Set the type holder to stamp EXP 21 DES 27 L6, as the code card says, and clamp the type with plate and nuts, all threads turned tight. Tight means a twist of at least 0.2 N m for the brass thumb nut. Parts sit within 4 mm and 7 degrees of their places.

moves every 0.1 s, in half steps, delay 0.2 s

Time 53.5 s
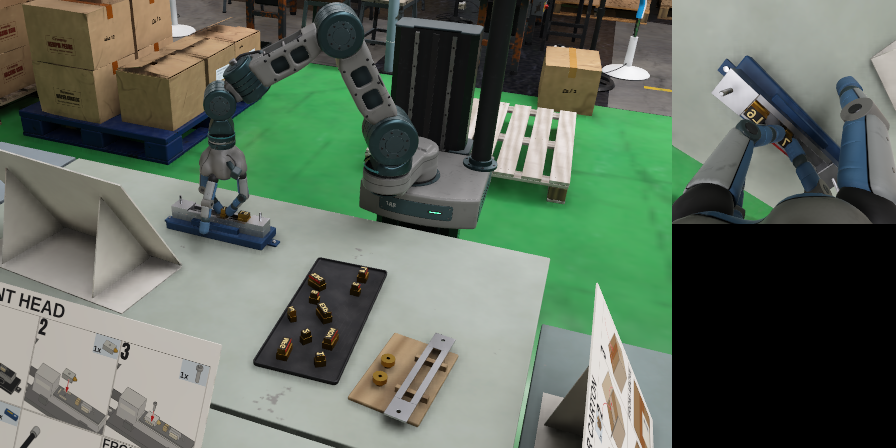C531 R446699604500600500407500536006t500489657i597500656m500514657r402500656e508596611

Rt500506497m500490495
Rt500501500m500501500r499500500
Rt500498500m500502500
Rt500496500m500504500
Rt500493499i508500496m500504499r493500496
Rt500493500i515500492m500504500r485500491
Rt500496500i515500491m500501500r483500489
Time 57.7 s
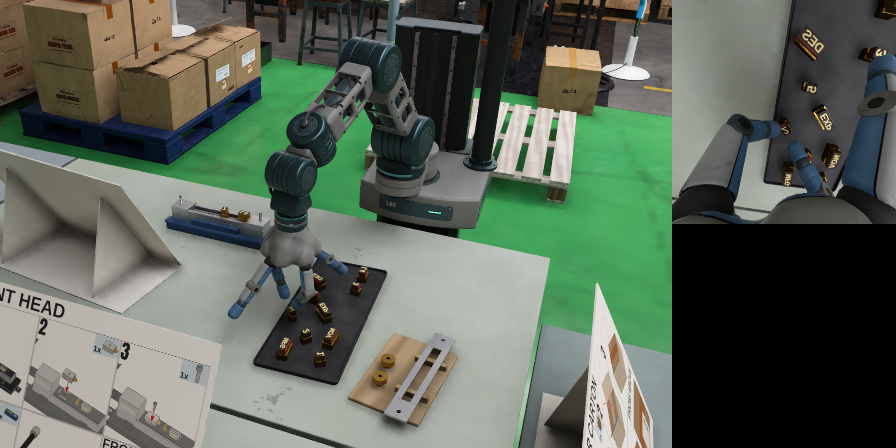C531 R486701522500600500560500420022t500479657i624500638m500520657r376500638e522603576

R501506502500502500500
R503514501501508502500
R503522501501508502500
R503526501
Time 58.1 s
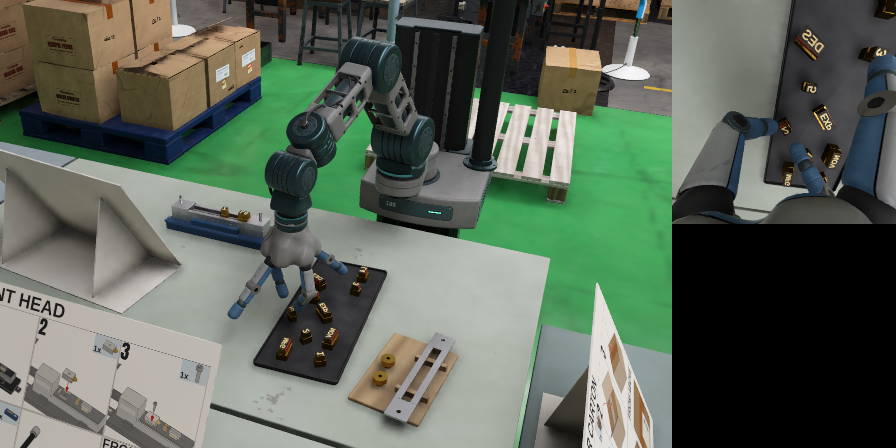C531 R487701522500600500559500419030t500475657i624500638m500524657r376500638e522603576

R500524500
R500518500
R500510500
hold
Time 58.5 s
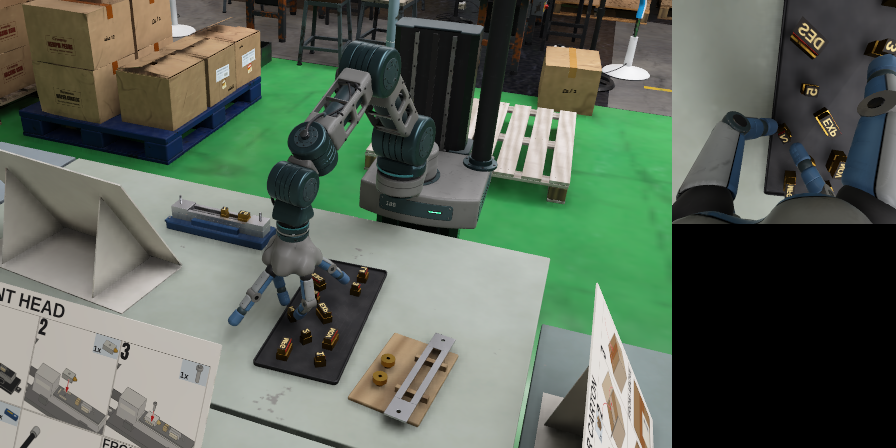C531 R487706522500600500556501417030t500475657i624500638m500524657r376500638e522605574

R500500500
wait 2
Rt500505500m500496500
hold
Rt500505500m500496500
